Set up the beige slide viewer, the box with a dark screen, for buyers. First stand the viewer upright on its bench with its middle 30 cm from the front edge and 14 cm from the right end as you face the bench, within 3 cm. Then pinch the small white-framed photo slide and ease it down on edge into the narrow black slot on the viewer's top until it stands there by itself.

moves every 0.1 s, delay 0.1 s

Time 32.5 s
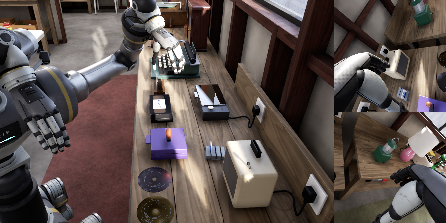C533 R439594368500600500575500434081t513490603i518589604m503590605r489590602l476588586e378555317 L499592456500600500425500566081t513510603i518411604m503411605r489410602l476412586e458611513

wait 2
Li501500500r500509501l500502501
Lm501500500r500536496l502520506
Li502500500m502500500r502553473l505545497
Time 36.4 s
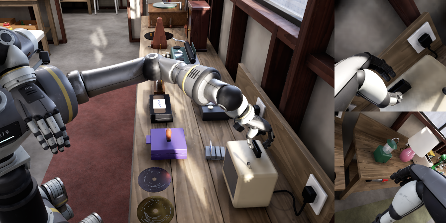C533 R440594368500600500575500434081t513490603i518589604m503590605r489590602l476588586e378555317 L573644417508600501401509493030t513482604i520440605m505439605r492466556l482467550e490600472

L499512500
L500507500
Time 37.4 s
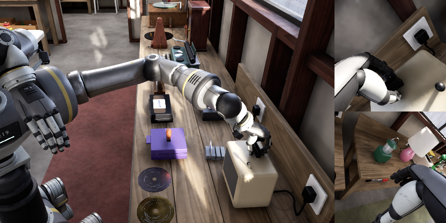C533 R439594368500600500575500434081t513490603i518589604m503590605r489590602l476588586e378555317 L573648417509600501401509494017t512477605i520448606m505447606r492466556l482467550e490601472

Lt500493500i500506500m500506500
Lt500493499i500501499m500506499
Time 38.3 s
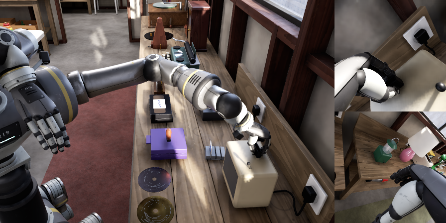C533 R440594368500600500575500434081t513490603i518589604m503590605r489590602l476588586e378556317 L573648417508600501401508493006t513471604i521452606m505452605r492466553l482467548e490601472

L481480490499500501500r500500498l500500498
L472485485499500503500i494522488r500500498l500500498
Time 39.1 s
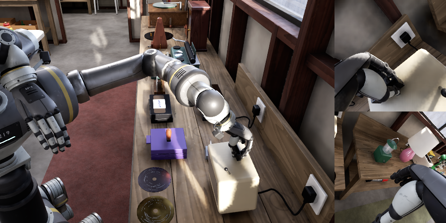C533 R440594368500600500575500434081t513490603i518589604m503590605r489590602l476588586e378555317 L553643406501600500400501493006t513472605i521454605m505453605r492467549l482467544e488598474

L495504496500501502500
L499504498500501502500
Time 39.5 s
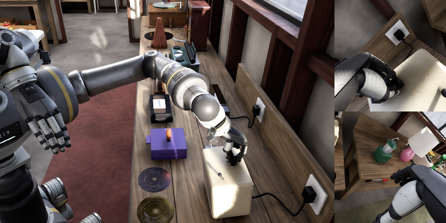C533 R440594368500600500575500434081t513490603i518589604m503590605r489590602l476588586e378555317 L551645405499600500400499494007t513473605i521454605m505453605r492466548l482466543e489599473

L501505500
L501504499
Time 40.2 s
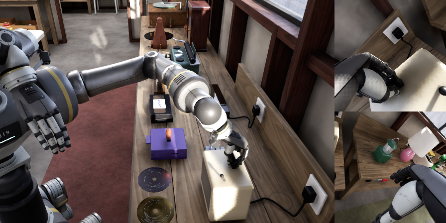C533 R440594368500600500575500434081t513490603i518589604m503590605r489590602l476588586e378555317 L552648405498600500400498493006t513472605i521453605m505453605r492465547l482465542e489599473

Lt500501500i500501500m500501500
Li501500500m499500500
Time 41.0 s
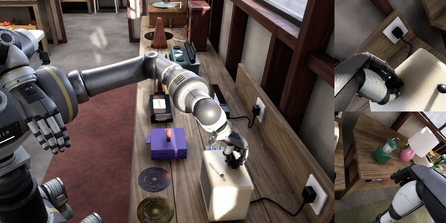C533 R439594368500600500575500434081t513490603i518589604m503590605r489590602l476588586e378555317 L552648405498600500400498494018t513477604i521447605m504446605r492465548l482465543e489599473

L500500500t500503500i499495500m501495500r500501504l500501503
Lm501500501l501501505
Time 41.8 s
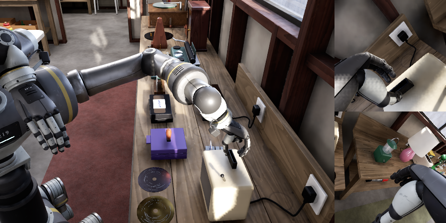C533 R439594368500600500575500434081t513490603i518589604m503590605r489590602l476588586e378555317 L551638411499600500400499494026t513480604i520441605m505442605r492466554l482467550e486598478

L493496550500503498500
L493501551500503498500
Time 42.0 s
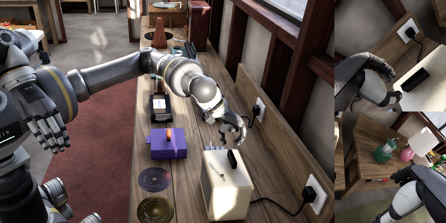C533 R439594368500600500575500434081t513490603i518589604m503590605r489590602l476588586e378555317 L549637422501600500400501496025t513479604i520441605m505442605r492466555l482467550e482601488

L493502551500503497500
L493505550500503497500
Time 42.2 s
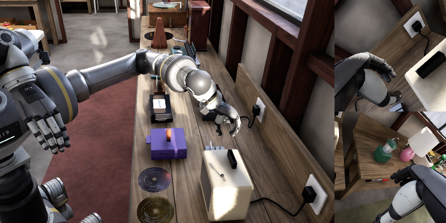C533 R439594368500600500575500434081t513490603i518589604m503590605r489590602l476588586e378555317 L548638433503600500400503499025t513479604i520441605m505442605r492466555l482467550e476607497

L493509549500503498500
L493518546500503498500
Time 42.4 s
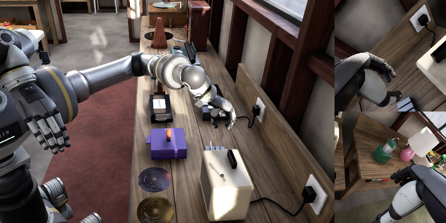C533 R439594368500600500575500434081t513490603i518589604m503590605r489590602l476588586e378555317 L546640444505600500400505501025t513479604i520441605m505442605r492466555l482467550e470613504

L494528540500503497500e470526525
L496538530501503498500e474517519
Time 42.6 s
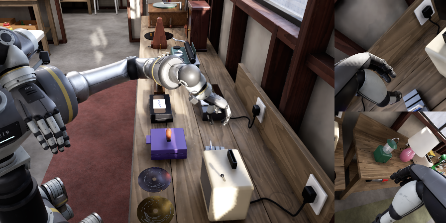C533 R439594368500600500575500434081t513490603i518589604m503590605r489590602l476588586e378555317 L545646453507600499400507503025t513479604i520441605m505442605r492466555l482467550e463620509

L497545518501502498500
L499545509
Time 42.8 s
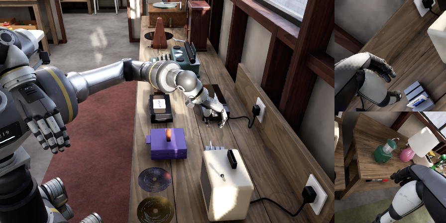C533 R439594368500600500575500434081t513490603i518589604m503590605r489590602l476588586e378555317 L545655457508600500400508505025t513479604i520441605m505442605r492466555l482467550e459622512

L500540504
L500527501
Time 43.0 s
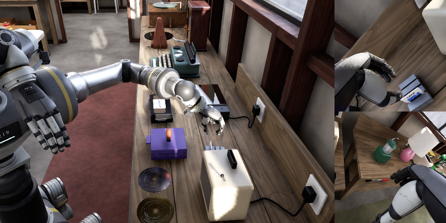C533 R439594368500600500575500434081t513490603i518589604m503590605r489590602l476588586e378555317 L545664458509600500401509505025t513479604i520441605m505442605r492466555l482467550e458623513

L500512500
hold
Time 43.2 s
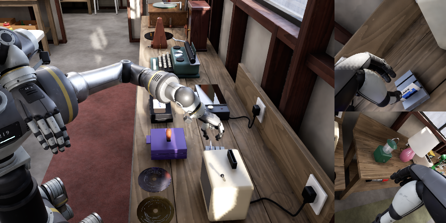C533 R439594368500600500575500434081t513490603i518589604m503590605r489590602l476588586e378555317 L545667459509600500401509505025t513479604i520441605m505442605r492466555l482467550e458623513

hold
hold
L500509500500501500500
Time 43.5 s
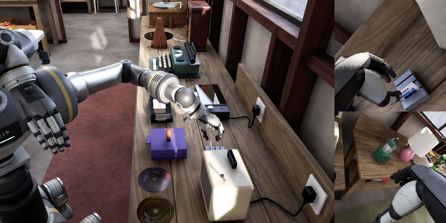C533 R439594368500600500575500434081t513490603i518589604m503590605r489590602l476588586e378555317 L545667459509600500401509505025t513479604i520441605m505442605r492466555l482467550e458623512

L500517500
L500519500
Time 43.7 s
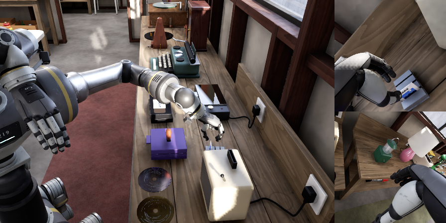C533 R439594368500600500575500434081t513490603i518589604m503590605r489590602l476588586e378555317 L544670459509600500401509506025t513479604i520441605m505442605r492466555l482467550e458624512

L500517499
L500514500
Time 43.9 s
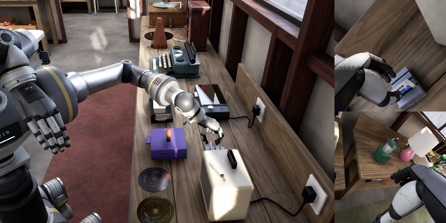C533 R439594368500600500575500434081t513490603i518589604m503590605r489590602l476588586e378555317 L545674458509600500401509506025t513479604i520441605m505442605r492466555l482467550e458624512

L500511501
L500507500
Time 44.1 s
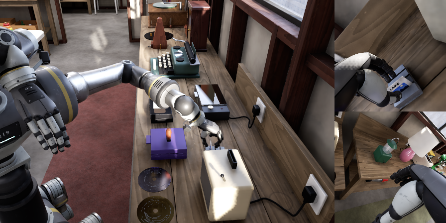C533 R439594368500600500575500434081t513490603i518589604m503590605r489590602l476588586e378555317 L545677458509600500401509506025t513479604i520441605m505442605r492466555l482467550e458624512

hold
hold
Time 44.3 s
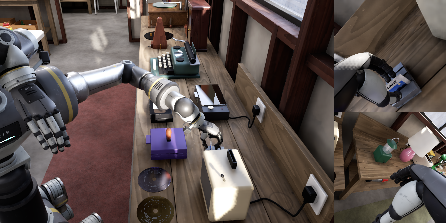C533 R439594368500600500575500434081t513490603i518589604m503590605r489590602l476588586e378555317 L545678458509600500401509506025t513479604i520441605m505442605r492466555l482467550e459623512

hold
Lt500498500i500502500m500503500
Lt500496500i500504500m500505500
hold
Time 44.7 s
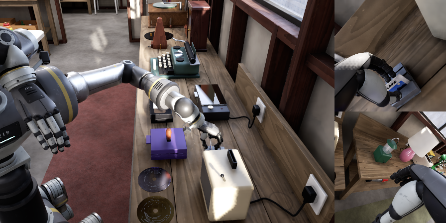C533 R439594368500600500575500434081t513490603i518589604m503590605r489590602l476588586e378555317 L545678458509600500401509506022t513478604i520443605m505444605r492466555l482467550e459623512

Lt500497500i500504500m500505500
Lt500497500i500504500m500505500
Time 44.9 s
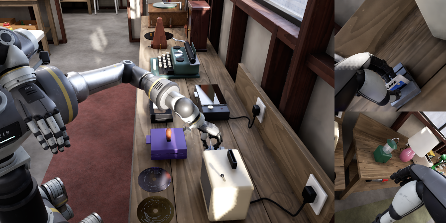C533 R439594368500600500575500434081t513490603i518589604m503590605r489590602l476588586e378555317 L545678458509600500401509506017t513476604i520445605m505447605r492466555l482467550e459624512

Lm500505500
Lt500497500i500504500m500505500
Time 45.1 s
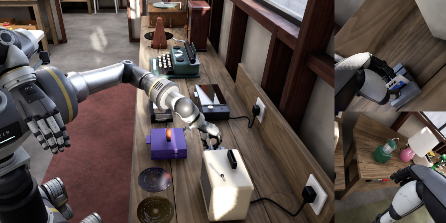C533 R439594368500600500575500434081t513490603i518589604m503590605r489590602l476588586e378555317 L545678458509600500401509506013t513474604i520448605m505450605r492466555l482467550e459624512

Lt500497500i500504500m500505500
Lt500497500i500504500m500505500
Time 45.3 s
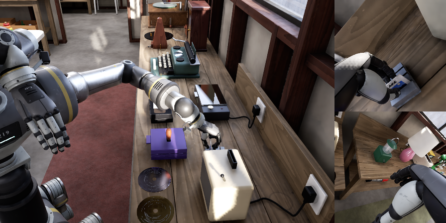C533 R439594368500600500575500434081t513490603i518589604m503590605r489590602l476588586e378555317 L545678458509600500401509506009t513473604i520450605m505453605r492466555l482467550e459624512

Lt500497500i500504500m500504500
Lt500497500i500504500m500503500
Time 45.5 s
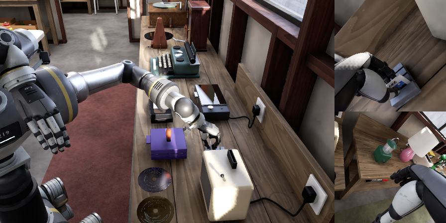C533 R439594368500600500575500434081t513490603i518589604m503590605r489590602l476588586e378555317 L545678458509600500401509506004t513471604i520452605m505456605r492466555l482467550e459624512

Lt500496500i500504500
Lt500501500i500504500
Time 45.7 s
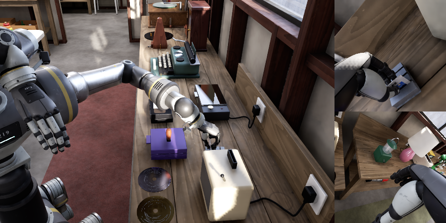C533 R439594368500600500575500434081t513490603i518589604m503590605r489590602l476588586e378555317 L545678458509600500401509506001t513470604i520455605m505457606r492466555l482467550e459624512

Lt500496499i499501499m500503498
Lt501492497i499502498m499505497r500500497l500500498
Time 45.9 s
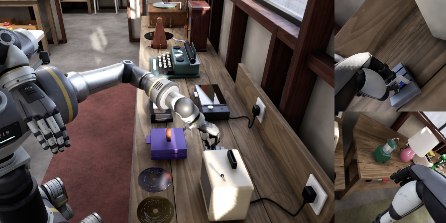C533 R439594368500600500575500434081t513490603i518589604m503590605r489590602l476588586e378555317 L545678458509600500401509506001t513470605i520457605m506457606r492466555l482467550e459624512

Ll501500498
L500496500t500492497i499502499m499505498l501500498
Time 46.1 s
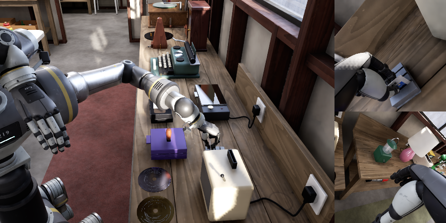C533 R439594368500600500575500434081t513490603i518589604m503590605r489590602l476588586e378555317 L545678458509600500401509506000t513468604i520456604m505458605r492466554l482467549e459624512

L500490500t500493498i499503499r500500498l501500498
L500484500r500500498l500500498
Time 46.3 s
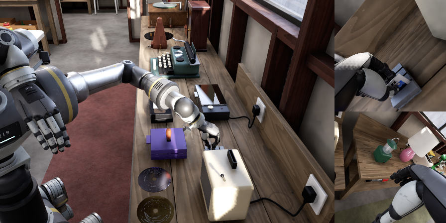C533 R439594368500600500575500434081t513490603i518589604m503590605r489590602l476588586e378555317 L545677458509600500401509506000t513468604i519456604m505458605r492466552l483467548e458624512

L500478500r499500498l500500498
L500474500
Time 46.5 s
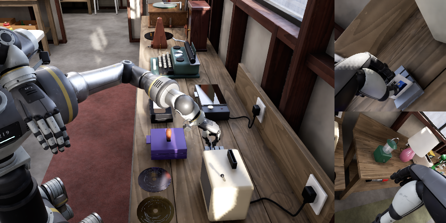C533 R439594368500600500575500434081t513490603i518589604m503590605r489590602l476588586e378555317 L544673458509600500401509506000t513468604i519456604m505459605r492466551l483467546e458624512

L500473500r500500498l500500498e499497502
L500480500
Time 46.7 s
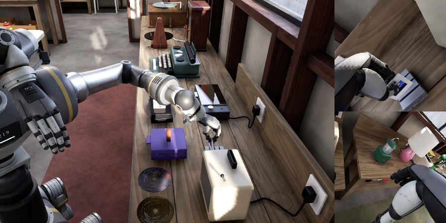C533 R439594368500600500575500434081t513490603i518589604m503590605r489590602l476588586e378555317 L545667458509600500401509506000t513468604i519456604m505459605r491466550l482467545e457624513

L500491500
Lr500499499l500499499
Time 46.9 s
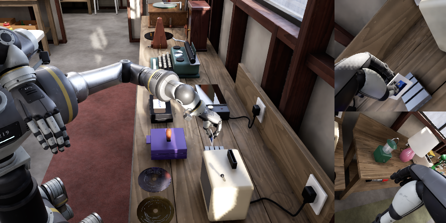C533 R439594368500600500575500434081t513490603i518589604m503590605r489590602l476588586e378555317 L544663458509600500401509506000t513468604i519456604m505459605r492466549l482467544e458623513

hold
hold
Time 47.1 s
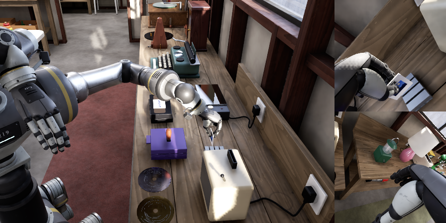C533 R439594368500600500575500434081t513490603i518589604m503590605r489590602l476588586e378555317 L545663458509600500401509506000t513468604i519456604m505459605r492465548l482466544e458623513

L500480500r499499499l500499499
L500460500
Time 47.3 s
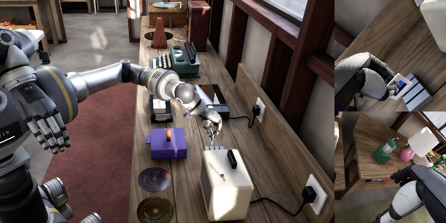C533 R439594368500600500575500434081t513490603i518589604m503590605r489590602l476588586e378555317 L545660459509600500401509506000t513468604i519456604m505459605r492465548l482466543e458623512

L500451499
L500450496
